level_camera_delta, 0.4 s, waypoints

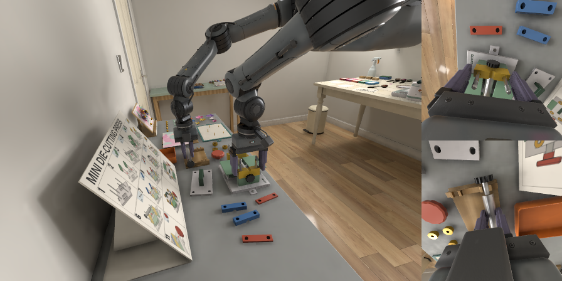R -126 410 748, 0 100 -1, -97 0 -23, 21. L 99 368 551, 0 100 0, -97 0 -23, 86. Base. Camera 439, -3 42 90, 100 7 0

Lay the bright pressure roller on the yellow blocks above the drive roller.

R501487499500500500489 L500485500500500500499
